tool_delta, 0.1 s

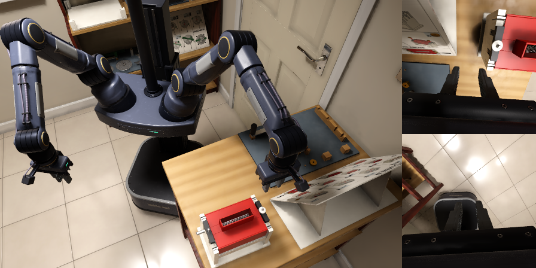R -504 857 485, 0 100 0, -99 0 16, 24. L 194 776 407, 0 100 0, -94 0 -35, 34. Base. Camera 969, -2 79 62, 100 3 0

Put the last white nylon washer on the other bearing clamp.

R500500500 L467463523500500500500 B500500500
